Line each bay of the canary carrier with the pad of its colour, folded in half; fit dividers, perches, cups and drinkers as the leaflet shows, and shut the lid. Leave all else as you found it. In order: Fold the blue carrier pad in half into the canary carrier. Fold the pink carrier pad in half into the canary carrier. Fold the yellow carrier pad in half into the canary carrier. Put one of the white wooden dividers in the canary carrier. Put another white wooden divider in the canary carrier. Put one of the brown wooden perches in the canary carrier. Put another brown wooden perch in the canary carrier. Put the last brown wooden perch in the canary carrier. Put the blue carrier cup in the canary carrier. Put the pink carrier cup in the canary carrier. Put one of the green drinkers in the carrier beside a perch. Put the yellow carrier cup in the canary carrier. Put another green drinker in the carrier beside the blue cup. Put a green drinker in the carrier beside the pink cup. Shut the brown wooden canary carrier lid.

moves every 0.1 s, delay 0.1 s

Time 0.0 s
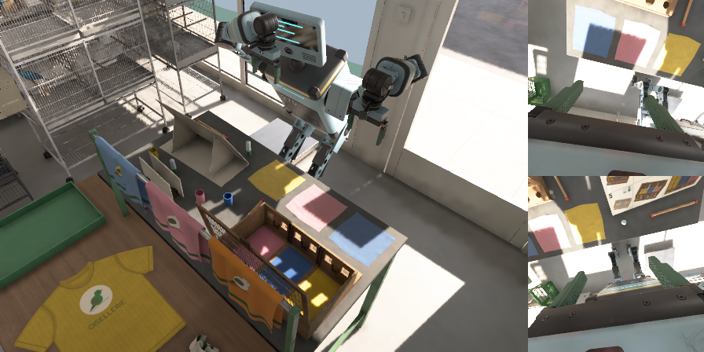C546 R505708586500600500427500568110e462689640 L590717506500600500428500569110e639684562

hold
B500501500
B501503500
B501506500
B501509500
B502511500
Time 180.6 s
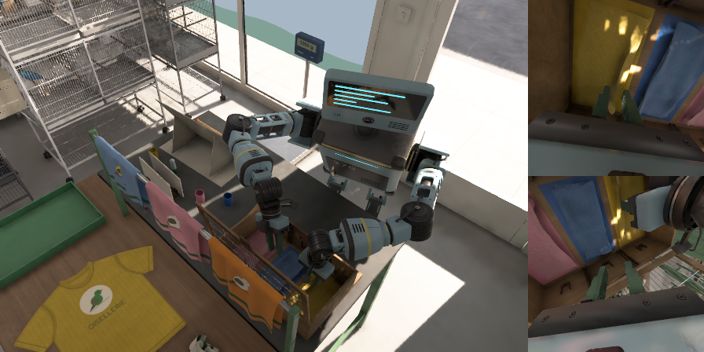C546 R514769420512588454566458437031e479720518 L546800412500600500428499569022e621735427

L503474501
L504470502500501500503
L508468502499502500500e511479500
L512470502499504501500
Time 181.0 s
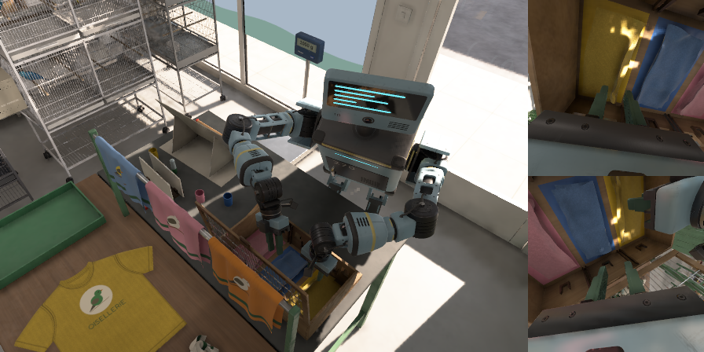C546 R514769420512588454566458437031e479720518 L547790412499600500428499570029e623730427

L517472503499506501500
L521475503498508501505
L523477504498510501500
R502500500 L525479505498511502504
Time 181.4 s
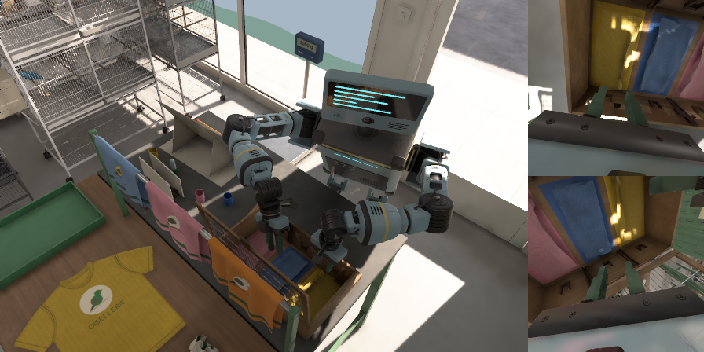C546 R514769420512588454566458437031e478720518 L554778413498600498434500576034e632722425

R507501498502499499500 L527488508498512502500
R513502496504498498496e508498488 L529496511497514501505e533493496
R520505494507497497500e513498482 L531501512497516500500
R525505493509496496495 L531501512497516500505
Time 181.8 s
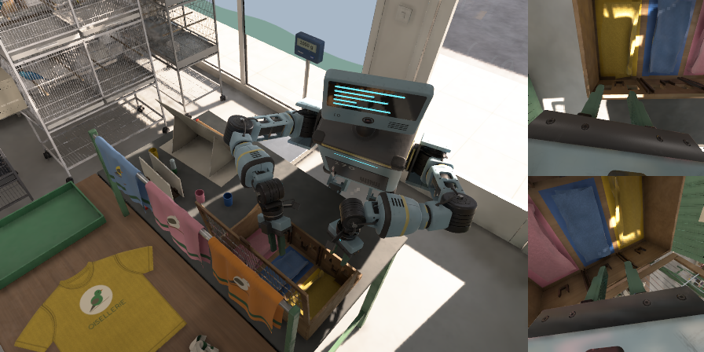C546 R517770419514589457566459437029e480720515 L566772417494600494450502587043e646719423

R527506492509496496500 L530502513497516501500
R527506492509496496500 L529502513497516501500
R526507494508497497500 L523502510498512501500
R525509494508497499500 L515501506499508500500
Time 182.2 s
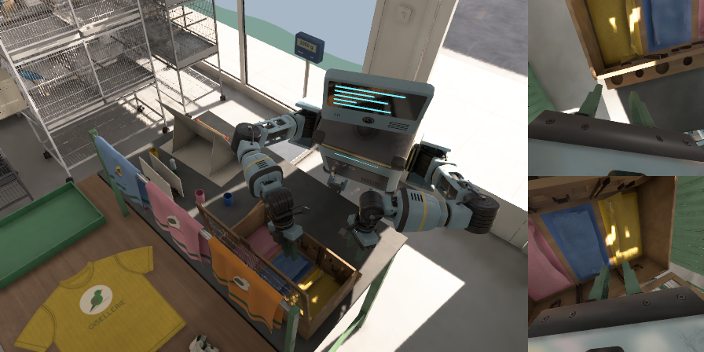C546 R528772416521593470567464435024e488722505 L579772423491599491473506596048e661719422

R523514495507498502500e522501480 L507501503499504500500
R521517496506499504497e522499482 L502500501500501500503
R519518497506500505500
R518520498505500505500 L500500500
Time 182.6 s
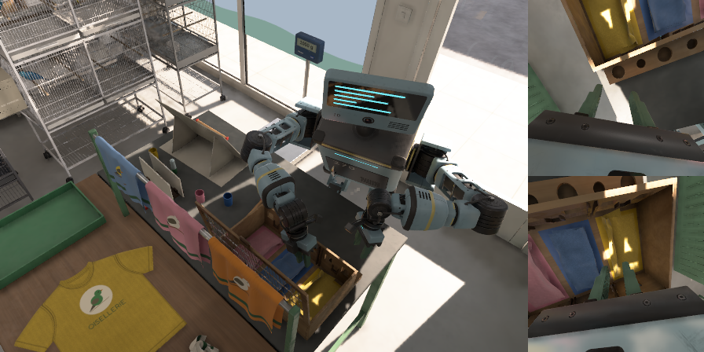C546 R538778414520596481570473434021e497723496 L583773424490599490480508598049e666720422

R516522498505500505500
R513523498505500505500
R508525498504500505500
R504527498503500504500
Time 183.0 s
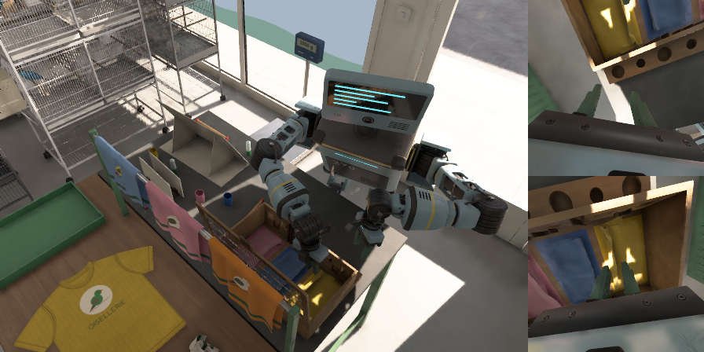C546 R545787413513599489572484432021e506726489 L584773424490599490480508598051e666720422

R502528499503500503500e511511492
R501526499503500503500
R501521499502500503500
R501514499502500502500
